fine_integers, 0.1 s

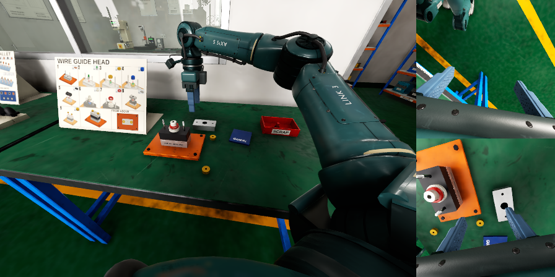R 569 -230 133, 0 0 -100, 80 -60 0, 72. L 264 388 240, 0 0 -100, 0 100 0, 110. Base. Head -28 37. Camera 106 -41 344, 71 -37 -60, -47 -88 0
56944,-22959,13261,-28031,-14073,12,7174,26424,38753,24014,7,31404,21,11000,0,0,0,-4885,6461

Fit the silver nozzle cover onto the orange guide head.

58457,-26482,10761,-28087,-14117,-78,7174,26435,38750,24008,8,31408,23,11000,-19,-4,-2,-4885,6462
